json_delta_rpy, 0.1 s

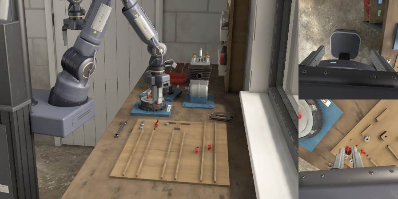R 232 -476 104, 0 -1 -100, -50 -87 1, 16. L 377 -20 291, 0 0 -100, 0 -100 0, 110. Base. Camera -1390 -1011 668, 90 31 -31, 33 -94 0

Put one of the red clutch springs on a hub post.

{"right": {"position": {"x": 21.7, "y": 6.9, "z": 5.7}, "rotation": {"roll": 0.0, "pitch": 0.0, "yaw": -0.2}, "grip": 0.12}}
